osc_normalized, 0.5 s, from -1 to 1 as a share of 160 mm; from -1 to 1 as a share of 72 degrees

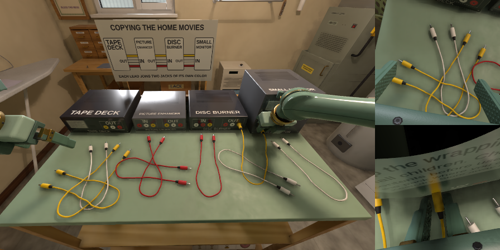R 614 -314 45, 45 -1 -89, 1 -100 2, 19. L 426 366 171, 43 -1 -90, -1 -100 1, 110. Base. Head 0 41. Camera 179 0 453, 75 0 -66, 0 -100 0

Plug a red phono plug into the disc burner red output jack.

[-0.016, 0.067, 0.088, 0.000, -0.001, -0.004, 0.66, 0.000, 0.000, 0.000, 0.000, 0.000, 0.000, -1.00, 0.000, 0.000, 0.000, 0.000, 0.000]
